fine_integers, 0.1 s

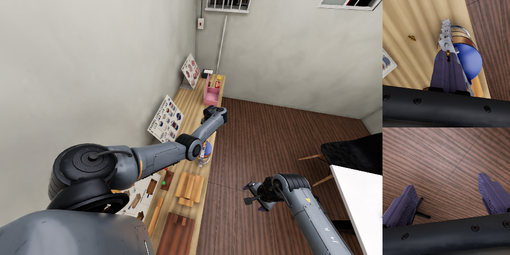R 515 -15 314, 0 0 -100, 0 100 0, 94. L 555 458 275, -1 0 -100, 22 -98 0, 3. Base. Head 60 54. Camera 197 63 1048, 29 51 -81, 87 -50 0
51497,-1510,31395,-4,-31409,-3,9400,55487,45776,27543,-31211,-3472,132,282,0,0,0,10473,9434

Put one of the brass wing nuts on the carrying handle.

51509,-1525,31411,-7,-31409,-3,9400,55533,45748,26293,-31221,-3434,122,22,-10,-23,-2,10457,9432
